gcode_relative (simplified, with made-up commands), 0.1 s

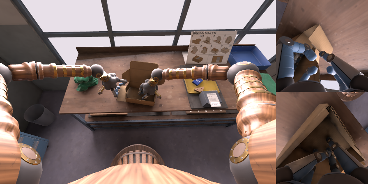R 608 -74 30, 5 25 -97, 17 95 25, 0, tips 0 28 160, 31 5 190, -1 37 190, -42 7 192. L 646 140 90, 18 -33 -93, -7 93 -35, 13, tips 0 -1 178, 34 0 132, 0 -34 132, -34 0 132. Base. Head -2 59. Camera 101 -1 910, 52 -2 -85, -3 -100 0

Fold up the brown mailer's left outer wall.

T1 M100 (thumb) 0.0 -1.4 0.6
T1 M100 (ring) 2.0 -0.6 -0.5
T2 G91 G1 X-1.0 Y-5.2 Z-3.5 A-3.9 B0.7 C-0.3 S15.1
T2 M100 (thumb) 0.0 1.0 0.4
